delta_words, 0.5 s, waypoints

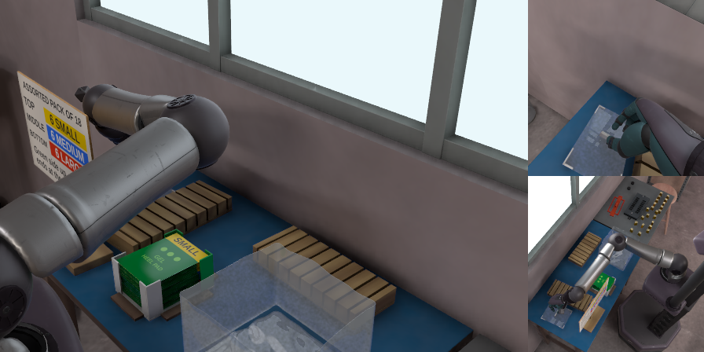R -272 644 1196, -24 96 12, 67 8 74, 4, tips 15 34 125, 15 62 125, 7 43 74, -10 41 66, -22 39 60. Base. Camera 707, 0 48 88, 100 -1 0

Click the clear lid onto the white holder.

R down 37 tipaway 3 cw 1 tipright 3 close 1t500500500i500498500m500500500r500500500l500500499 B500500500
